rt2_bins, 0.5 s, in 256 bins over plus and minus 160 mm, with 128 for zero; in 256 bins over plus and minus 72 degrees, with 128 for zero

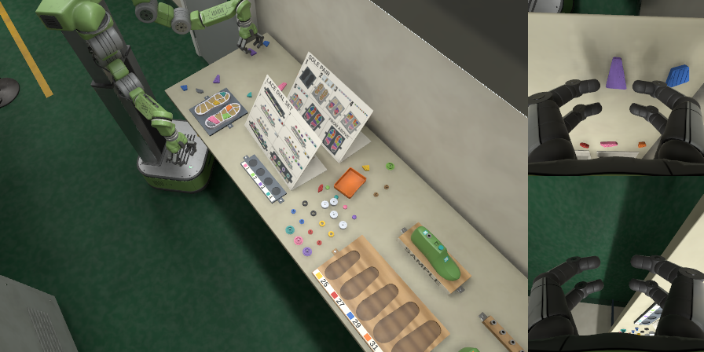R 370 -434 68, 17 -10 -98, 49 87 0, 37, tips 18 -27 131, 18 26 131, -18 26 131, -18 -26 131. L 538 286 33, 14 -14 -98, 71 71 0, 40, tips 18 28 131, 18 -28 131, -18 -27 131, -18 28 131. Base. Camera 996 -1274 1593, -15 46 -88, 98 17 -8

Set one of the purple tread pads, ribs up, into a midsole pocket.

0 128 128 128 128 128 128 181 128 128 128 128 128 128 128 128 128 128 128 128 129 126 109 128 128 127 204 128 123 127 128 136 128 128 135 128 128 121 128 128 128 128
